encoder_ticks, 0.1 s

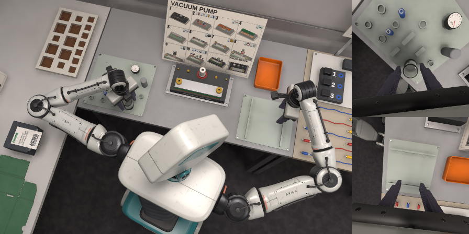R joints 103 49 -86 90 99 -104 120, 490 -277 982, 0 0 -100, 98 22 0, 56. L joints 95 93 -86 140 97 -96 -64, 269 344 897, 0 0 -100, 93 -37 0, 58. Torso joints 294. Base. Camera -69 -76 2267, 26 14 -96, 45 -89 -1
3216,2602,1071,3075,3172,869,3415,56,3130,3106,1074,3645,3154,954,1317,58,294,0,0,2048

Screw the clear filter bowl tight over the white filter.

3216,2602,1071,3075,3173,869,3415,56,3129,3106,1075,3645,3154,954,1318,18,294,0,0,2048
